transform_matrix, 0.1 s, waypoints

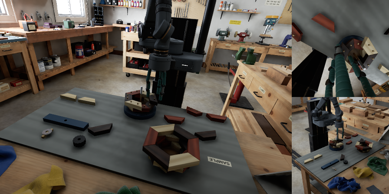R 378 5 111, 0 0 -100, 100 -9 0, 61. Base. Camera 1058 161 459, -85 -26 -47, -33 94 8
matrix: 0.090 0.996 0.003 0.378 0.996 -0.090 -0.001 0.005 0.000 0.003 -1.000 0.111; gripper: 0.061
base: 0.000 0.000 0.000

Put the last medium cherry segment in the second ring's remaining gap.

matrix: -0.031 1.000 0.005 0.361 1.000 0.031 0.000 0.035 0.000 0.005 -1.000 0.136; gripper: 0.068
